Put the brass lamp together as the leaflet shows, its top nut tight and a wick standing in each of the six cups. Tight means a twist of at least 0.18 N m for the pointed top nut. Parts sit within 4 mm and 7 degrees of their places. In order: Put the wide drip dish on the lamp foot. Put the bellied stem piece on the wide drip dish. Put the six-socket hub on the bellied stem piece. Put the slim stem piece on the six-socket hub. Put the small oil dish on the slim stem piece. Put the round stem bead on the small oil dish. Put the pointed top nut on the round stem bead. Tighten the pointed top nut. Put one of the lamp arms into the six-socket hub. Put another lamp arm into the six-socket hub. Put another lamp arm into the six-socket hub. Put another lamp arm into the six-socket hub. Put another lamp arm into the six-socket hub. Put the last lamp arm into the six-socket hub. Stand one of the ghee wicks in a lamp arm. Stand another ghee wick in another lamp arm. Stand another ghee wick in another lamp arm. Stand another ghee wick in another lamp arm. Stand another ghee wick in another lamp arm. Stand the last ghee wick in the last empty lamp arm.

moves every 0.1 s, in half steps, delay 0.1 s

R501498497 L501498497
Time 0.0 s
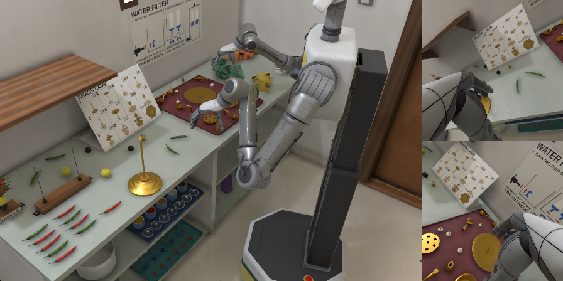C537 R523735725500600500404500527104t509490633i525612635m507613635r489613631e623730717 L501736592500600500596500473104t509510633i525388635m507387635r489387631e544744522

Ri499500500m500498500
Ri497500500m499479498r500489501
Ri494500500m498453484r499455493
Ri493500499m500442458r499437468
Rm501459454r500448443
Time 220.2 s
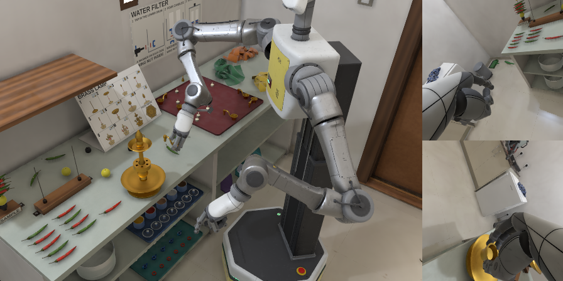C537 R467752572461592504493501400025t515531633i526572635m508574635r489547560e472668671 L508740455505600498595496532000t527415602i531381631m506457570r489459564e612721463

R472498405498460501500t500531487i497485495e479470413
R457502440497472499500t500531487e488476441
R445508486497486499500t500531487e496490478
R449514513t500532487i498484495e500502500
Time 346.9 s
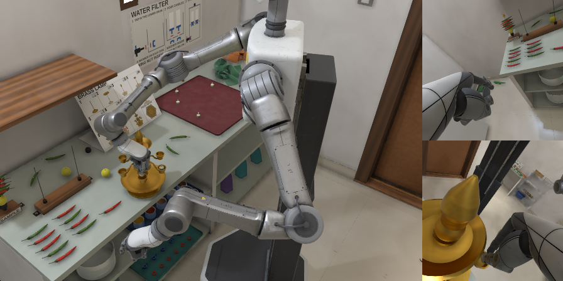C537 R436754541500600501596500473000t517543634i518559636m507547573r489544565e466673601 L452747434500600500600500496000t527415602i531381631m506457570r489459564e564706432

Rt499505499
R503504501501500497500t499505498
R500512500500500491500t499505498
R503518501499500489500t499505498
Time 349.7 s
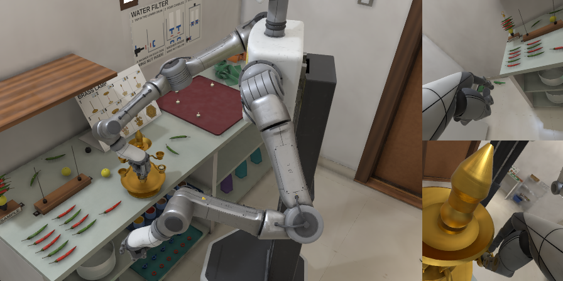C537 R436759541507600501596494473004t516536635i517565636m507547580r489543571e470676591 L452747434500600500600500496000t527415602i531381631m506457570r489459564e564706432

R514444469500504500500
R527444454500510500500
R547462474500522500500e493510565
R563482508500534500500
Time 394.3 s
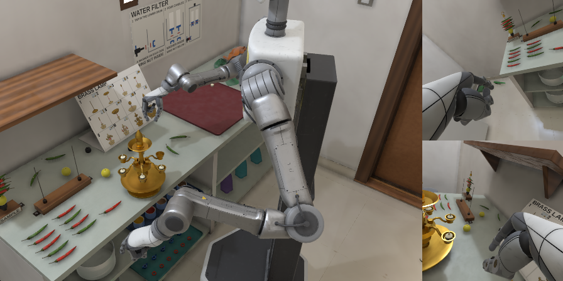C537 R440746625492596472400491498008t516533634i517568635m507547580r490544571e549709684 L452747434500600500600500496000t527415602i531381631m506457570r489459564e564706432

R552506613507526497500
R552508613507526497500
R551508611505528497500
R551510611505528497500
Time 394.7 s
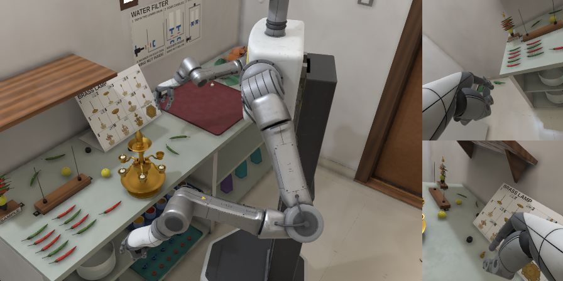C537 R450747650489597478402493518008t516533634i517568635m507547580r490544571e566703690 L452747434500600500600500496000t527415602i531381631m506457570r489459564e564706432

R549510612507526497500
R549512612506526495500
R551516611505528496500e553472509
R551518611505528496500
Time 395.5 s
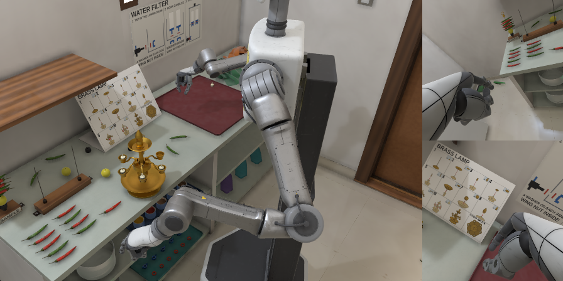C537 R470753697488598488415496553008t516533634i517568635m507547580r490544571e586693693 L452747434500600500600500496000t527415602i531381631m506457570r489459564e564706432

R548524610506528495500
R550526609505526496500e512492501
R550526609505526496500
R550526609504528494500
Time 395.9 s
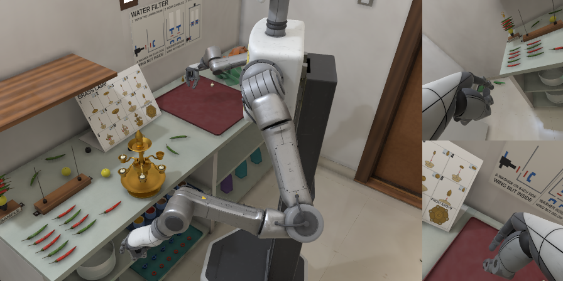C537 R480758721489599493427497569008t516533634i517568635m507547580r490544571e590691693 L452747434500600500600500496000t527415602i531381631m506457570r489459564e564706432

R548526608504528494500
R547528606504526494500
R547530606504526494500
R549532607504526494500e468506506
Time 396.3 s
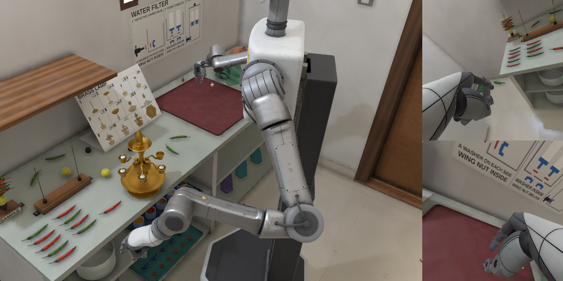C537 R490764746492600496442499582008t516533634i517568635m507547580r490544571e588691693 L452747434500600500600500496000t527415602i531381631m506457570r489459564e564706432

R547534606502526495500e458508509
R547534606502526495500e448512506
R547536606504526494500e434516506
R543540597504524494500
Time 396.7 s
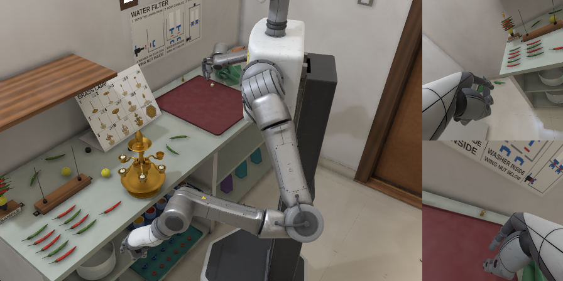C537 R502773773496600498461500592008t516533634i517568635m507547580r490544571e575693696 L452747434500600500600500496000t527415602i531381631m506457570r489459564e564706432

R539548584502522495500
R527548558502516495500
R512544525
R503530507
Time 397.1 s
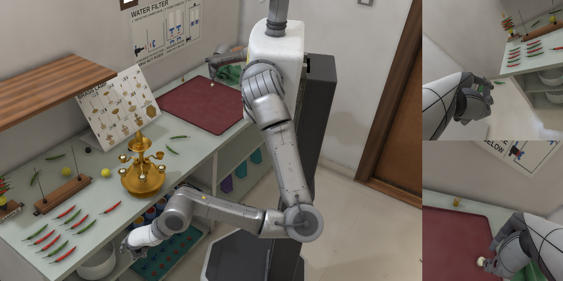C537 R509782788498600498474502597008t516533634i517568635m507547580r490544571e559696696 L452747434500600500600500496000t527415602i531381631m506457570r489459564e564706432

R502514499504502498500
hold
hold
hold
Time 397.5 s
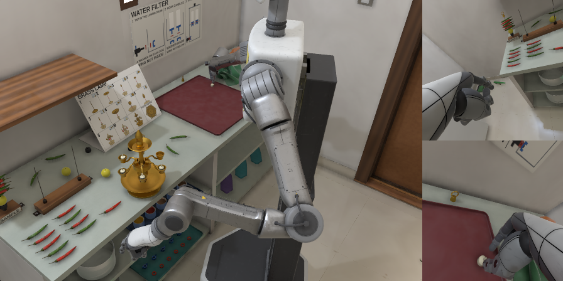C537 R509786790499600499475501597008t516533634i517568635m507547580r490544571e552698694 L452747434500600500600500496000t527415602i531381631m506457570r489459564e564706432

hold
hold
R500496496
R500496496
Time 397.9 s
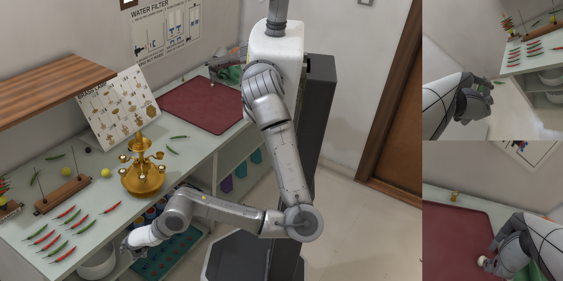C537 R509786790500600500475500597008t516533634i517568635m507547580r490544571e552698694 L452747434500600500600500496000t527415602i531381631m506457570r489459564e564706432

hold
R501498497
hold
R501500497t501503500i500499500
R505512496t501506500i500496500
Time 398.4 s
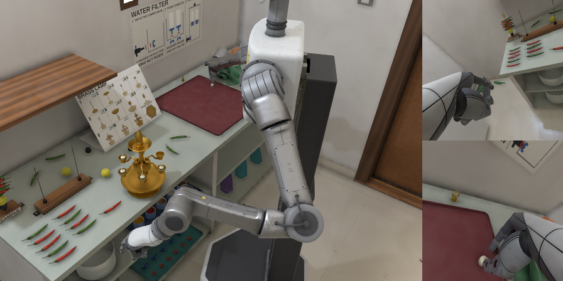C537 R509786789500600500475500597008t516533634i517568635m507547580r490544571e552698694 L452747434500600500600500496000t527415602i531381631m506457570r489459564e564706432

R506522495502500499500
R505514497t501505500i500496500
R504504498t501505500i501496500
Rt501505500i501496500
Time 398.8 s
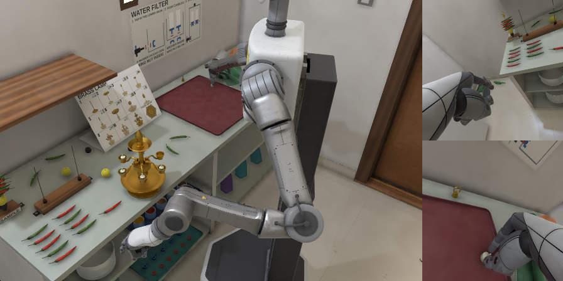C537 R509790789500600500475500597000t517539635i517563635m507547580r490544571e548700692 L452747434500600500600500496000t527415602i531381631m506457570r489459564e564706432

Rt501505500i501495500
Rt501504500i500495500
Rt500503499i500497499
Rt501506497i501495497m500500497r500500498
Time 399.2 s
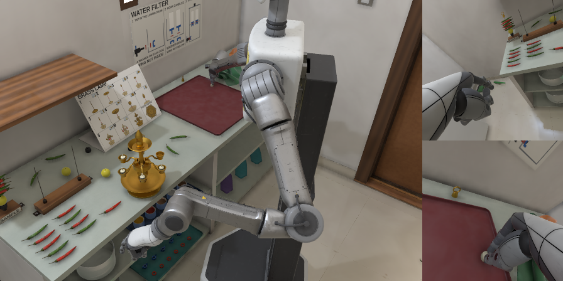C537 R510790789500600500475500597000t517543635i518560636m507547580r490544571e548700692 L452747434500600500600500496000t527415602i531381631m506457570r489459564e564706432

Rt501506497r500500497
Rt501508498i501493498m500500496r500500497
Rt501507499m500500497r500500497
Rm500500497r500500497
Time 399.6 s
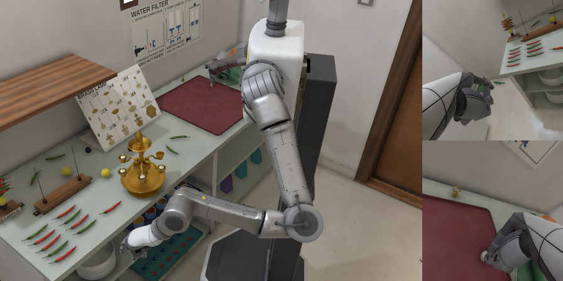C537 R509790789500600500475500597000t517544634i518560635m507547577r490544568e548700692 L452747434500600500600500496000t527415602i531381631m506457570r489459564e564706432

Rt500507498m500500497
Rt500507498r500501498
hold
hold
hold
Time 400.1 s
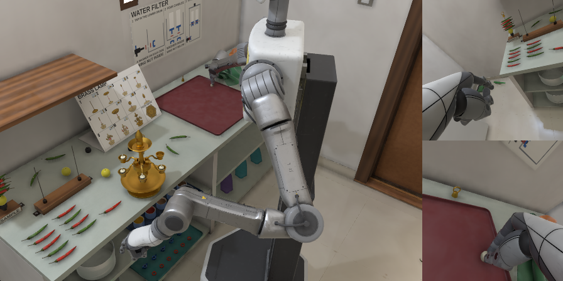C537 R509790789500600500475500597000t517544635i517560636m507547573r490545564e548700692 L452747434500600500600500496000t527415602i531381631m506457570r489459564e564706432

hold
R504498498
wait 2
Rt500507498m500501499r500501499
Rt500507498
R501486497t500507498
R500462496t500507498
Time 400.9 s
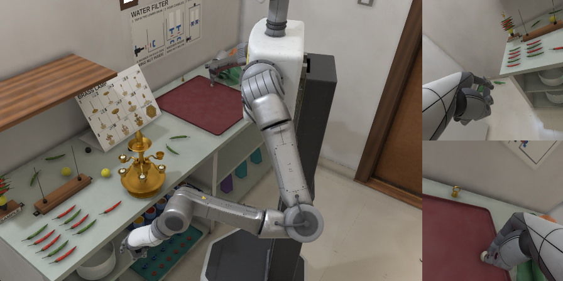C537 R510789789500600500475500597000t517544635i517560636m507548572r489546563e549700692 L452747434500600500600500496000t527415602i531381631m506457570r489459564e564706432

R497444479500496500500t500507498
R492434449500492500500t500507498
R484440417499488503500t500507498
R476454395499484503500t500507498e597480495
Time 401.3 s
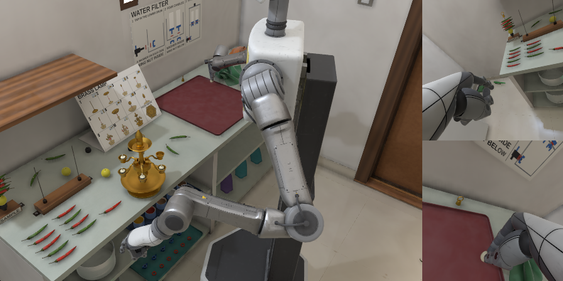C537 R508778781501600501472499596000t517544635i517560636m507548572r490546563e568697695 L452747434500600500600500496000t527415602i531381631m506457570r489459564e564706432

R470466382498482501500t500507498
R470472377497482499500t500507498
R470472377496482502500t500507498
R471472379496480502500t499507498
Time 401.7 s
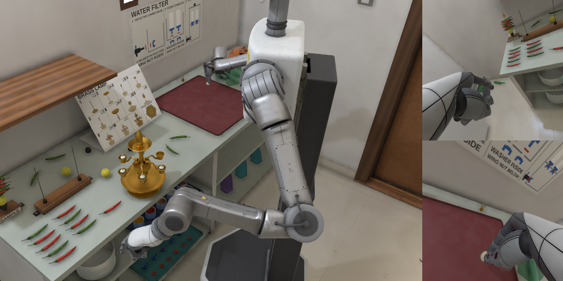C537 R501769753500600502458498591000t517544635i517560636m507548572r490546563e589694691 L452747434500600500600500496000t527415602i531381631m506457570r489459564e564706432

R473474378497480499500t499507497e532494492
R471474379497482499500t499507497e523498492
R470474377498482501500t499507498e516504491
R470476377498480501500t499507498
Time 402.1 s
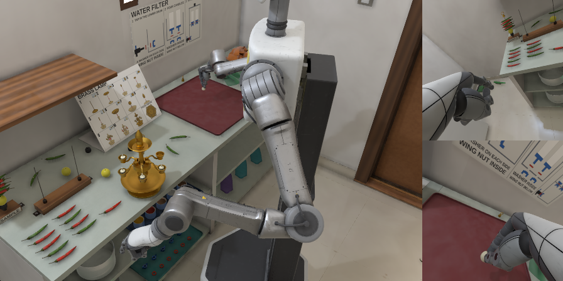C537 R495764730500600502448498585000t517544635i517560636m507548572r490546563e593695689 L452747434500600500600500496000t527415602i531381631m506457570r489459564e564706432

R471478379497480499500t499507498
R470478377497482499500t499507498i501493498
R470478377496482500500t499507498e486522489
R470480377497482499500t499507498e479522492
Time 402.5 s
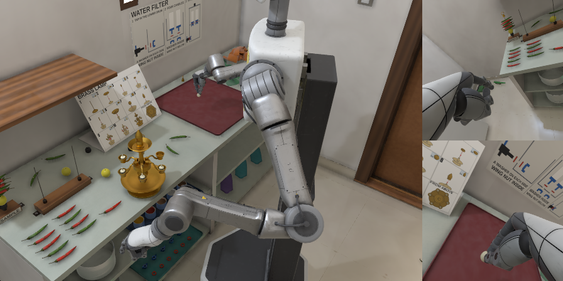C537 R489759703500600502436499577000t517544635i517560636m507548572r490546563e594698686 L452747434500600500600500496000t527415602i531381631m506457570r489459564e564706432

R470482377497482499500t499507498e470530487
R468482378498480501500t499507498e466536483
R470484377498480501500t499507498e458540480
R470484377497482499500t499507498e450544477
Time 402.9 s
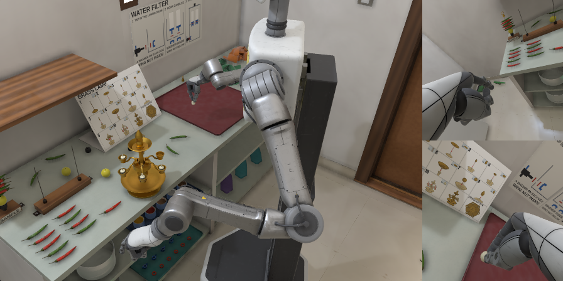C537 R482755673499600501425498566000t517544635i517560636m507548572r490546563e586707682 L452747434500600500600500496000t527415602i531381631m506457570r489459564e564706432

R470484377497482499500t499507498e443546471
R470484377497480499500t499507498e438546465
R471486379497480499500t499507498e435546459
R471488379499480498500t499507497e428546454
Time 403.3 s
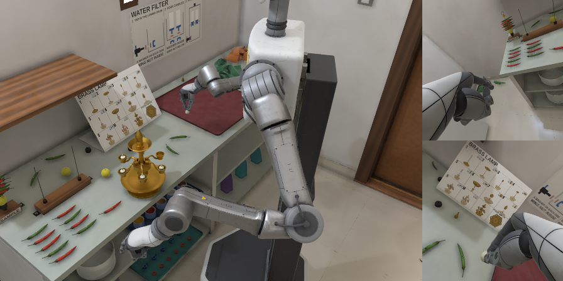C537 R476752650499600501418499557000t517544635i517560636m507548572r490546563e577715676 L452747434500600500600500496000t527415602i531381631m506457570r489459564e564706432

R470488377500482500500t499507497e426546448
R470490377498482501500t499507498e426542444
R471492379497482499500t499507498e426536439
R472492381497482499500t499507498e426532435
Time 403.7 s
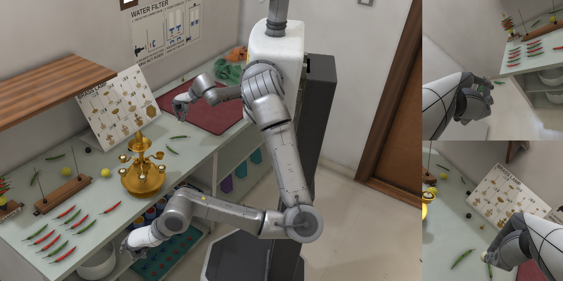C537 R469750622499600501411499545000t517544635i517560636m507548572r490546563e561725665 L452747434500600500600500496000t527415602i531381631m506457570r489459564e564706432

R473492380498480501500t499507498e427526432
R473492380498480501500t499507498e428522430
R469496389498484501500t498507498e431514431
R464502402498488501500t498507498e437508434
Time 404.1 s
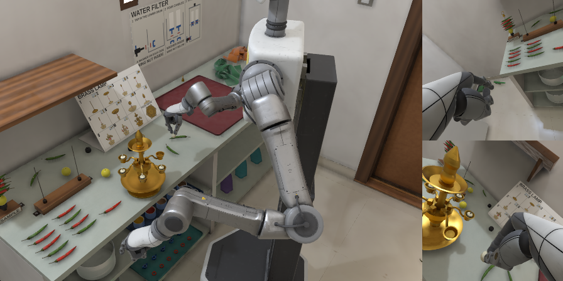C537 R463748595499600501405499532000t517544635i517560636m507548572r490546563e544731649 L452747434500600500600500496000t527415602i531381631m506457570r489459564e564706432

R458508423497490499500t498507498e445502444
R454514444t498507498e453498456
R462518465t498507498e467496471
R478524481t498507497
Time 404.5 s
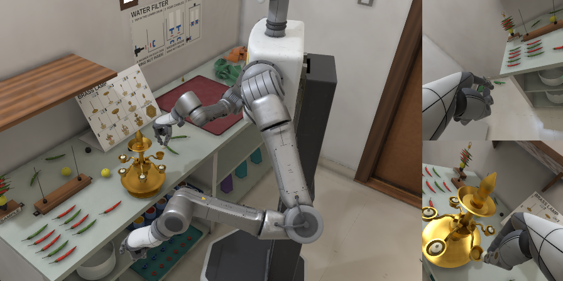C537 R453751579500600500404500527000t517544635i517560636m507548572r490546563e532732636 L452747434500600500600500496000t527415602i531381631m506457570r489459564e564706432

R490522493499500503500t498507497
Rt498507498
Rt498507498
Rt498507498
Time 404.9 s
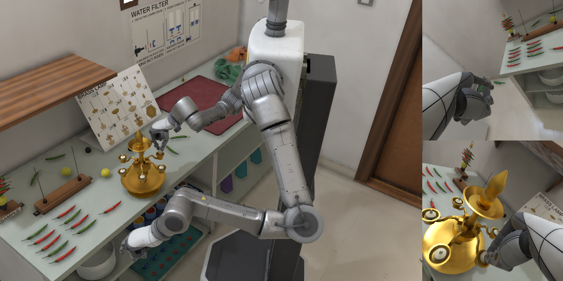C537 R451755577499600500404499527000t517543635i517560636m507548572r490546563e530732634 L452747434500600500600500496000t527415602i531381631m506457570r489459564e564706432

Rt498507498
Rt498507498
Rt498507498
R504498505t498507498
Rt498507498
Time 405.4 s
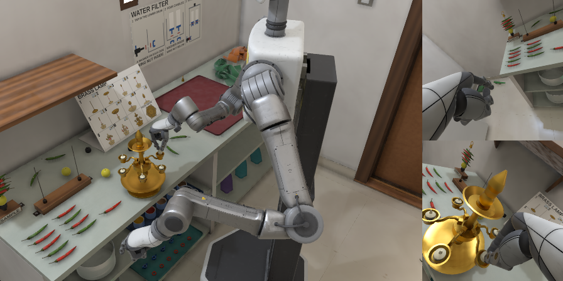C537 R451755577499600500404499527000t517543635i517560636m507548572r490546563e530732635 L452747434500600500600500496000t527415602i531381631m506457570r489459564e564706432

Rt498507498
Rt498507497
Rt498507497
R501500502t498507498
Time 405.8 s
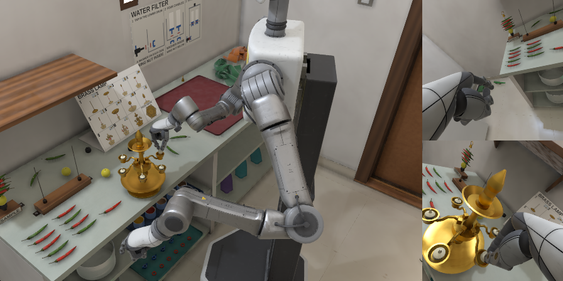C537 R451755578499600500404499527000t517544635i517560636m507548572r490546563e531732635 L452747434500600500600500496000t527415602i531381631m506457570r489459564e564706432

R499506503501500502500t498507498
R497512503t498507498
R499512503501500502500t498507498
R502512504t498507498
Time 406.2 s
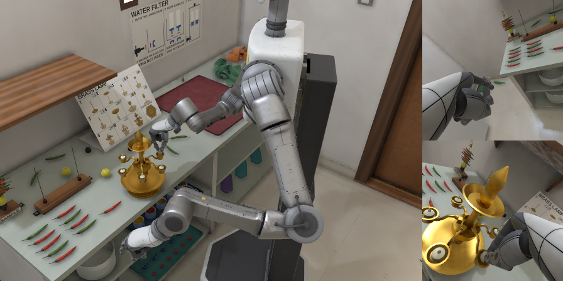C537 R450756578498600501404498527000t517543635i517559636m507548572r490546563e531732635 L452747434500600500600500496000t527415602i531381631m506457570r489459564e564706432

R503512503t498507498
R503510501t498507498
Rt498507498
Rt498507498
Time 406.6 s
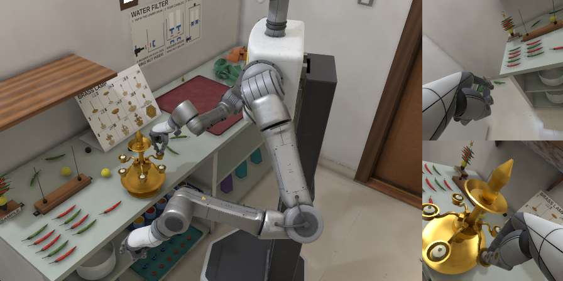C537 R450759578498600501404498527000t517543635i517559636m507548572r490546563e532732635 L452747434500600500600500496000t527415602i531381631m506457570r489459564e564706432

Rt498507497
Rt498507497
Rt499506498i501495498
Rt499502500i500498500
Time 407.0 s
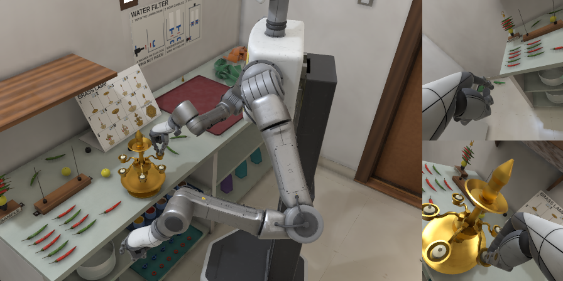C537 R450759578498600501404498527000t517543635i517559636m507548572r490546563e532732635 L452747434500600500600500496000t527415602i531381631m506457570r489459564e564706432

Rt500500501i500501500
Rt500499500
Ri500501500
Rt500499500i500501500
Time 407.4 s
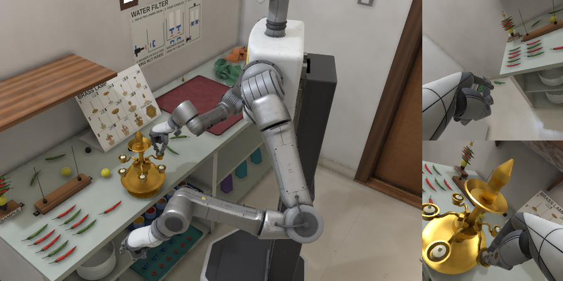C537 R450759578498600501404498527000t517542635i517561636m507548572r490546563e532732635 L452747434500600500600500496000t527415602i531381631m506457570r489459564e564706432

Rt500497500i500503500
Rt499493499i499506499m500500502r500499502
Rt499494499i499505499r500498505
Rt499497499i499502500m500500502r500499506
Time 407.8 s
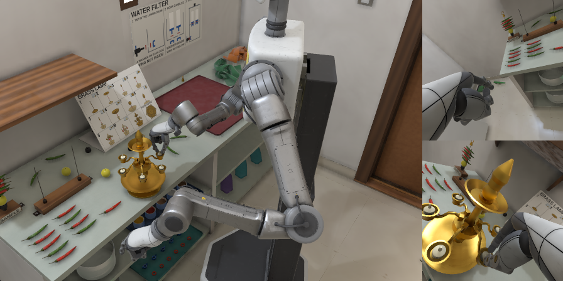C537 R450759578498600501404498527004t516537634i517565635m507548573r490544566e532732635 L452747434500600500600500496000t527415602i531381631m506457570r489459564e564706432

Rm500500502r500499505
Ri500499500m500500502
Ri500499500m500500502
Rm500500502r500500501
Rm499500502
R503496503t500498500i500502500m499500502
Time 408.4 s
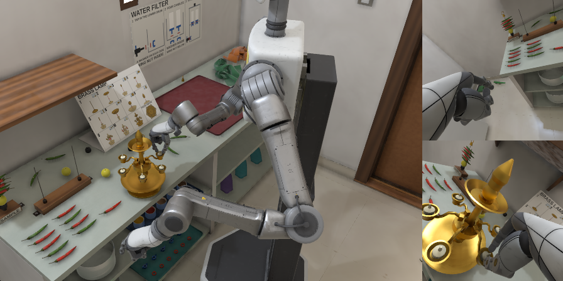C537 R450759578498600501404498527004t516536634i517565636m507548576r490543571e532732635 L452747434500600500600500496000t527415602i531381631m506457570r489459564e564706432

R507480506t499494500i499505500m500500502
R513460509t499491500i500509500m500500502
R529446524t498490500i499511500e504498518
R543446546500502500500t498489500i500511500m500499501e518496534
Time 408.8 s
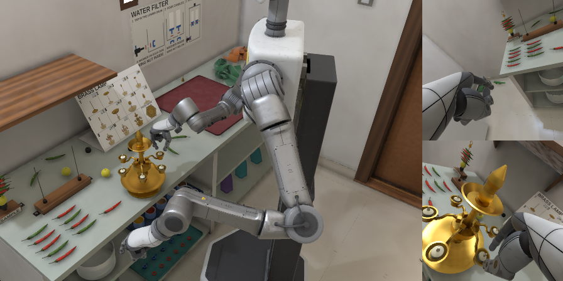C537 R451755579498600501404498527012t515531634i516570636m507548579r490543571e532732636 L452747434500600500600500496000t527415602i531381631m506457570r489459564e564706432

R534462579500506500500t499490500i500510500e528494551
R516480607501508497500e532488565
R504504619500510496500e539484570
R498524615499512498500e547482569
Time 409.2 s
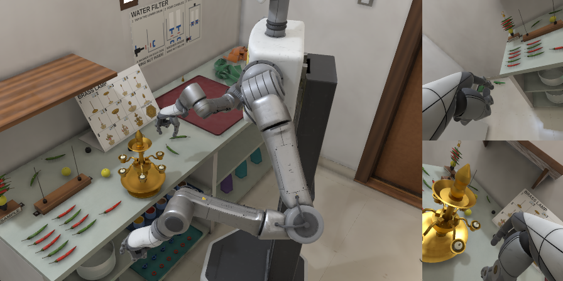C537 R457746595498600501405498530030t513519634i517583636m507547580r490543571e538731647 L452747434500600500600500496000t527415602i531381631m506457570r489459564e564706432

R498538605500510500500e548482561
R500542590500510500500e545482550
R502536567500508500500
R500526544
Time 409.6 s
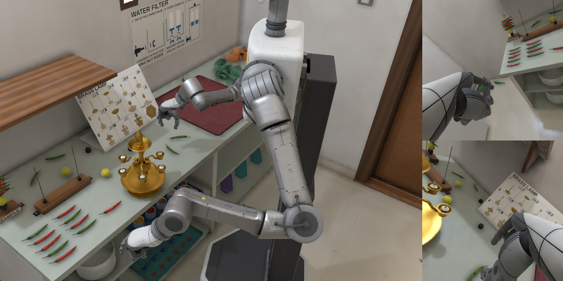C537 R456755620500600500408500538031t513518634i517584636m507547580r490543571e550726662 L452747434500600500600500496000t527415602i531381631m506457570r489459564e564706432

R501514522502502499500
hold
hold
R503498501
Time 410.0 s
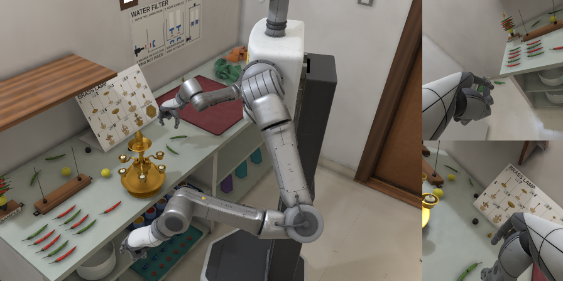C537 R456758624501600500408501539031t513518634i517584636m507547580r490543571e551725663 L452747434500600500600500496000t527415602i531381631m506457570r489459564e564706432

hold
hold
hold
hold
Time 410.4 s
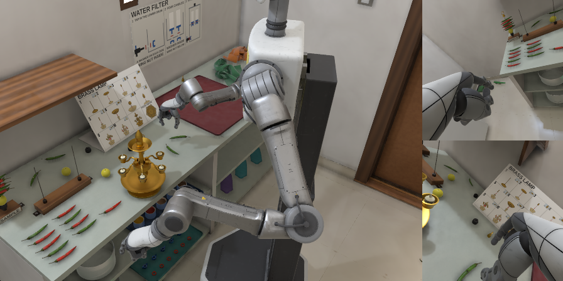C537 R456758624501600500408500539031t513518634i517584636m507547580r490543571e551725663 L452747434500600500600500496000t527415602i531381631m506457570r489459564e564706432

hold
hold
hold
hold
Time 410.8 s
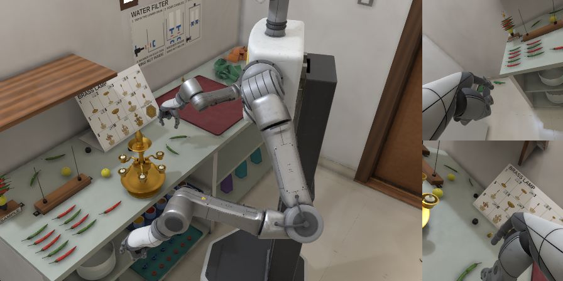C537 R456758624501600500408500539031t513518634i517584636m507547580r490543571e551725663 L452747434500600500600500496000t527415602i531381631m506457570r489459564e564706432

done
